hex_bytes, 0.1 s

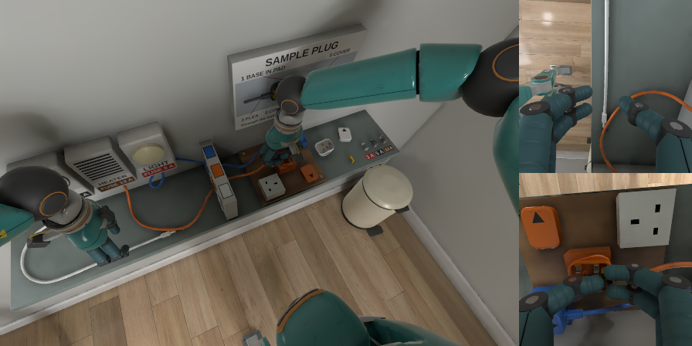R 82 584 362, -1 100 -1, -92 -1 -39, 0, tips 0 -11 129, 12 7 131, -12 7 130. L -273 544 130, 0 100 -1, -40 1 91, 30, tips 0 24 146, 12 -23 147, -12 -23 147. Base. Camera 633, 4 88 48, 100 -5 0

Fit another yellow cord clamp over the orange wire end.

7FF8007F1800800800FFF800800800800800800800800800800800800800800800C44800800800800800800800800800800800800
